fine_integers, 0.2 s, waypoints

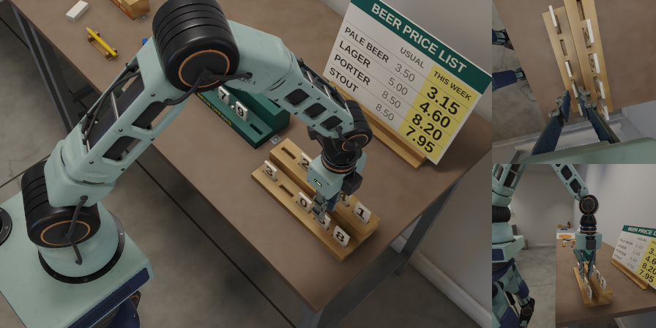R 456 -205 94, 0 0 -100, 100 -1 0, 20. Base. Camera -56 -502 1145, 37 39 -84, 74 -67 1
45561,-20490,9411,22294,22134,-7,1998,0,0,0

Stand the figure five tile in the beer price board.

45661,-20491,8511,22294,22131,-10,1999,-3,2,0
